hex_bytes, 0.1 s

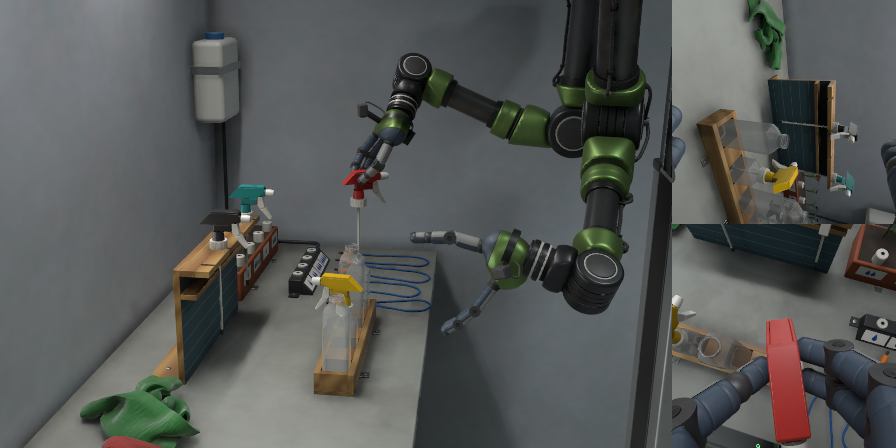R 52 392 1698, -54 84 -8, -22 -5 97, 13, tips 0 -15 144, 12 15 146, -12 15 146. L 155 457 1252, -90 39 21, -34 -91 24, 126, tips 0 75 145, 12 -74 147, -12 -74 147. Base. Camera 712, 0 28 96, 100 0 0

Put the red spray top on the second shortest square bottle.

77D7F48C883C8017A3FFF800800800800800800800800800800800800800800800000800800800800800800800800800800800800
